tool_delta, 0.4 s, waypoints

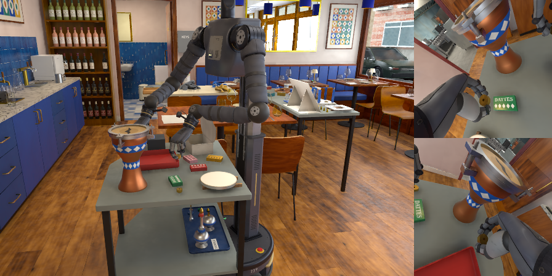R -327 509 1532, 1 100 0, -51 0 -86, 22, tips 15 28 125, 23 63 125, 6 67 126, -10 41 64, -21 39 59. L -134 524 1402, 0 100 0, 69 0 73, 21, tips 14 -28 124, 24 -64 125, 6 -65 125, -10 -43 56, -22 -42 51. Base. Camera 666, 0 30 95, 100 0 0

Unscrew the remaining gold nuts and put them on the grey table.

R545490578499500535497t500502500m500497499r500500500l500500500 L506563571500500500485t501492498i499505499m500503499r500501499l500500500 B500500500
